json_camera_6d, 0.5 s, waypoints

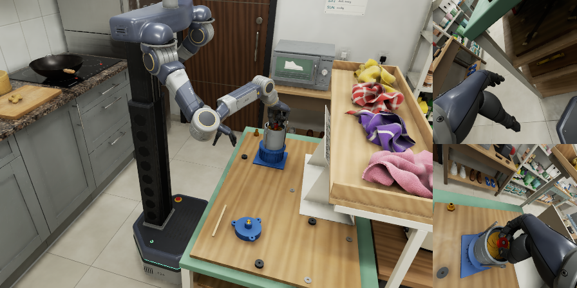R 255 -88 1382, -2 85 53, 81 -30 51, 18, tips 10 30 124, 25 61 125, 6 64 125, -10 40 60, -21 40 55. L 45 1 1857, -2 85 53, -100 -2 0, 96, tips 15 12 123, 21 -106 124, 4 -106 125, -13 -107 122, -28 -104 102. Base. Camera 1655, 2 -85 -53
{"right": {"position": [0.255, -0.088, 1.382], "rotation": [-0.586, -0.441, 0.680, 0.810, -0.297, 0.505], "gripper": 0.018, "thumb": [0.010, 0.030, 0.124], "index": [0.025, 0.061, 0.125], "middle": [0.006, 0.064, 0.125], "ring": [-0.010, 0.040, 0.060], "little": [-0.021, 0.040, 0.055]}, "left": {"position": [0.045, 0.001, 1.857], "rotation": [-0.013, 0.529, -0.848, -1.000, -0.022, 0.002], "gripper": 0.096, "thumb": [0.015, 0.012, 0.123], "index": [0.021, -0.106, 0.124], "middle": [0.004, -0.106, 0.125], "ring": [-0.013, -0.107, 0.122], "little": [-0.028, -0.104, 0.102]}, "base": [0.000, 0.000, 0.000]}

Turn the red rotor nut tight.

{"right": {"position": [0.257, -0.088, 1.382], "rotation": [-0.161, -0.524, 0.836, 0.987, -0.070, 0.146], "gripper": 0.002, "thumb": [0.022, 0.057, 0.114], "index": [0.021, 0.048, 0.121], "middle": [0.005, 0.050, 0.119], "ring": [-0.010, 0.041, 0.057], "little": [-0.021, 0.041, 0.051]}, "left": {"position": [0.046, 0.001, 1.857], "rotation": [-0.013, 0.529, -0.848, -1.000, -0.022, 0.002], "gripper": 0.096, "thumb": [0.015, 0.012, 0.123], "index": [0.021, -0.106, 0.124], "middle": [0.004, -0.106, 0.125], "ring": [-0.013, -0.107, 0.122], "little": [-0.028, -0.104, 0.102]}, "base": [0.000, 0.000, 0.000]}
